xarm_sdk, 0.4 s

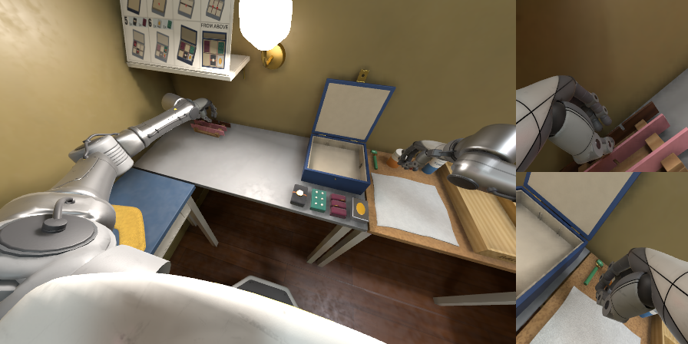R 642 -367 144, 0 0 -100, 100 8 0, 0, tips 21 63 125, 25 79 135, 7 62 135, -12 52 128. L 825 479 72, 33 -7 -94, -93 17 -33, 16, tips 16 -34 134, 25 -67 135, 7 -67 135, -10 -43 71. Base. Camera 129 21 603, 60 17 -78, 28 -96 0
right.set_servo_cartesian([642.0, -367.3, 144.1, 179.9, 0.0, 94.8])
right.set_gripper_position(0)
right.move_thumb(21.3, 62.6, 125.1)
right.move_index(24.6, 78.8, 135.2)
right.move_middle(6.9, 61.6, 135.3)
right.move_ring(-12.3, 51.7, 128.5)
left.set_servo_cartesian([824.5, 479.0, 72.0, -160.5, -0.3, -100.8])
left.set_gripper_position(135)
left.move_thumb(15.9, -34.4, 133.8)
left.move_index(25.4, -66.9, 135.0)
left.move_middle(7.1, -67.1, 134.9)
left.move_ring(-10.4, -43.1, 70.9)
base.move(0.0, 0.0, 0.0)

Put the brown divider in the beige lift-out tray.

right.set_servo_cartesian([641.8, -367.3, 144.2, 180.0, -0.1, 94.8])
right.move_thumb(21.0, 62.6, 125.1)
right.move_middle(6.9, 61.7, 135.4)
right.move_ring(-12.3, 51.9, 128.7)
left.set_servo_cartesian([852.5, 493.1, 66.8, -160.4, 0.0, -100.6])
left.set_gripper_position(138)
left.move_thumb(15.5, -34.6, 133.7)
left.move_index(25.4, -66.5, 135.1)
left.move_middle(7.1, -67.4, 134.9)
left.move_ring(-10.4, -43.5, 70.8)
